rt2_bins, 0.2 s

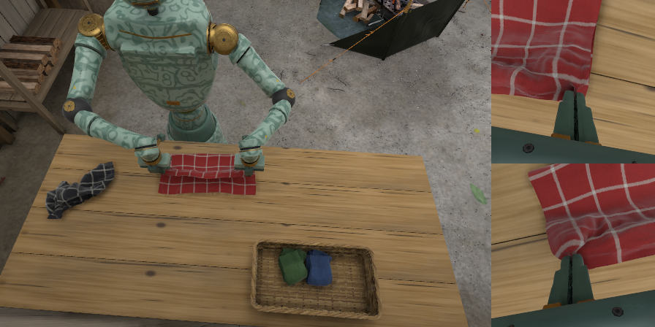R 494 3 886, -8 -1 -100, -1 100 -1, 2. L 482 357 887, -4 0 -100, 0 100 0, 2. Base. Camera 988 364 1900, -48 -2 -88, -6 100 1

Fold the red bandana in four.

0 140 129 113 128 130 128 255 139 129 113 127 131 128 255 128 128 128
